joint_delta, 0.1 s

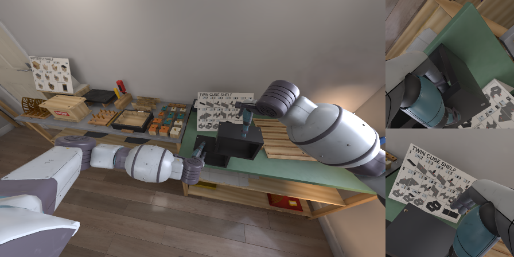R joints 63 47 -51 128 38 -94 63, 616 -146 340, 6 3 -100, 100 -4 6, 119, tips 21 -14 152, 30 129 154, 6 130 154. L joints 64 40 -97 122 -4 -71 -92, 597 32 136, 97 -24 -1, 1 0 100, 10, tips 22 -36 155, 29 -66 154, 7 -67 153. Torso joints 554. Base. Camera 128 14 757, 70 12 -71, 17 -99 0

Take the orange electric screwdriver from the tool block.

R502499501500503497499500t500500500i500501500m500500500 L500500500500499499501490t501481495i500511496m500505498 B500500500
